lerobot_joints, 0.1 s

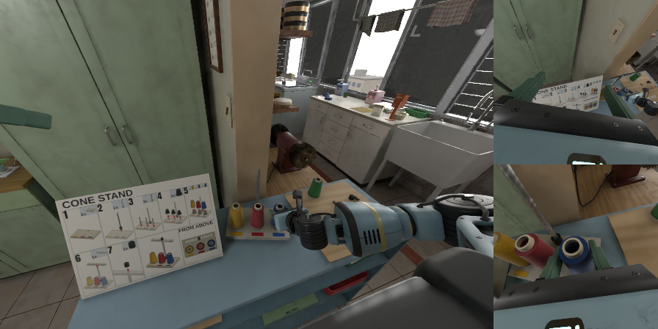R joints 76 60 -98 124 2 -64 -88, 491 -267 97, 83 0 -56, 0 -100 1, 48. L joints 15 130 28 124 -70 35 31, 437 233 531, 78 -34 -53, -43 -90 -5, 110. Torso joints 500. Base. Head -17 34. Camera 121 -26 603, 79 -24 -56, -29 -96 0
{"right_j1.pos": 76.1, "right_j2.pos": 60.5, "right_j3.pos": -97.7, "right_j4.pos": 124.1, "right_j5.pos": 2.0, "right_j6.pos": -63.5, "right_j7.pos": -87.6, "right_grip.pos": 44, "left_j1.pos": 14.7, "left_j2.pos": 130.0, "left_j3.pos": 27.6, "left_j4.pos": 124.3, "left_j5.pos": -70.2, "left_j6.pos": 35.0, "left_j7.pos": 31.5, "left_grip.pos": 100, "t1.pos": 500.2, "forward.pos": 0.0, "left.pos": 0.0, "turn_left.pos": 0.0, "pan.pos": -17.1, "tilt.pos": 34.4}

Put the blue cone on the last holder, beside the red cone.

{"right_j1.pos": 75.9, "right_j2.pos": 60.3, "right_j3.pos": -97.8, "right_j4.pos": 123.8, "right_j5.pos": 1.7, "right_j6.pos": -63.4, "right_j7.pos": -87.4, "right_grip.pos": 41, "left_j1.pos": 14.6, "left_j2.pos": 130.1, "left_j3.pos": 27.6, "left_j4.pos": 124.3, "left_j5.pos": -70.2, "left_j6.pos": 35.0, "left_j7.pos": 31.4, "left_grip.pos": 100, "t1.pos": 500.2, "forward.pos": 0.1, "left.pos": 0.0, "turn_left.pos": 0.0, "pan.pos": -17.0, "tilt.pos": 34.4}
